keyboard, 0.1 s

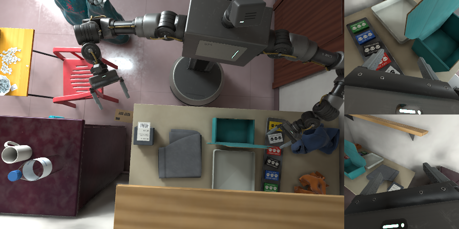R -244 787 114, 39 23 -89, -81 -38 -45, 110. L 603 1102 -69, -52 67 -53, -63 12 77, 92. Base. Camera 1235, 0 100 7, 100 0 0

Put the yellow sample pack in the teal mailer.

L> d6 f4 w5 q3
